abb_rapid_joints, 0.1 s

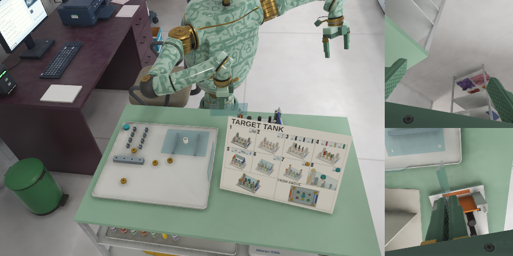R joints 90 55 -67 122 146 -136 60, 406 -238 193, -1 -1 -100, -86 52 0, 3. L joints 135 85 -110 127 119 -102 74, 428 378 231, 38 0 -92, 0 100 0, 110. Torso joints 307. Base. Camera 1189 -738 1056, -62 28 -73, 49 87 -8
T_ROB_R: MoveAbsJ [89.9,54.5,-66.8,122.5,146.0,-136.0,59.8], vmax, fine, tool0;
T_ROB_R: g_MoveTo 3.1;
T_ROB_L: MoveAbsJ [135.2,84.8,-110.1,127.3,119.0,-101.8,74.2], vmax, fine, tool0;
T_ROB_L: g_MoveTo 110.0;
Set_torso [307.2];
Set_base [0.0,0.0,0.0];

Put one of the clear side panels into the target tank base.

T_ROB_R: MoveAbsJ [91.5,45.2,-68.8,112.8,142.8,-135.9,59.0], vmax, fine, tool0;
T_ROB_R: g_MoveTo 0.0;
T_ROB_L: MoveAbsJ [135.3,84.8,-110.0,127.2,119.3,-101.9,74.2], vmax, fine, tool0;
Set_torso [306.1];
